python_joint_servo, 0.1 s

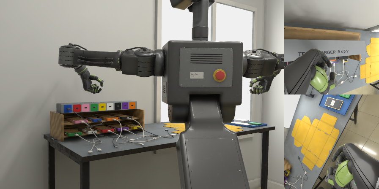R joints 118 78 -118 76 -50 76 -121, 471 -419 266, -3 91 -42, 55 -33 -77, 8, tips 17 30 107, 18 64 108, 6 44 74, -10 40 66, -21 39 59. L joints 114 78 -112 76 -52 77 -121, 472 416 265, -5 -90 -42, -55 -33 77, 6, tips 17 -32 106, 18 -62 108, 6 -43 74, -10 -40 66, -21 -39 59. Torso joints 422. Base. Camera -1055 302 303, 100 -7 -5, -7 -100 1
right.servo_j([2.068, 1.369, -2.055, 1.326, -0.881, 1.321, -2.115])
right.gripper.move(0.008)
right.move_thumb(0.017, 0.030, 0.107)
right.move_index(0.018, 0.064, 0.108)
right.move_middle(0.006, 0.044, 0.074)
right.move_ring(-0.010, 0.040, 0.066)
right.move_little(-0.021, 0.039, 0.059)
left.servo_j([1.988, 1.365, -1.954, 1.327, -0.910, 1.341, -2.107])
left.gripper.move(0.006)
left.move_thumb(0.017, -0.032, 0.106)
left.move_index(0.018, -0.062, 0.108)
left.move_middle(0.006, -0.043, 0.074)
left.move_ring(-0.010, -0.040, 0.066)
left.move_little(-0.021, -0.039, 0.059)
torso.move(0.422)
base.move(0.000, 0.000, 0.000)

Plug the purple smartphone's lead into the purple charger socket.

right.servo_j([2.069, 1.370, -2.055, 1.327, -0.882, 1.321, -2.115])
right.gripper.move(0.009)
right.move_index(0.018, 0.063, 0.108)
right.move_middle(0.006, 0.044, 0.075)
left.servo_j([1.997, 1.382, -1.954, 1.361, -0.935, 1.324, -2.069])
left.gripper.move(0.009)
left.move_thumb(0.017, -0.026, 0.107)
left.move_index(0.017, -0.068, 0.107)
left.move_middle(0.006, -0.044, 0.074)
left.move_little(-0.022, -0.039, 0.059)
base.move(0.000, 0.000, -0.001)
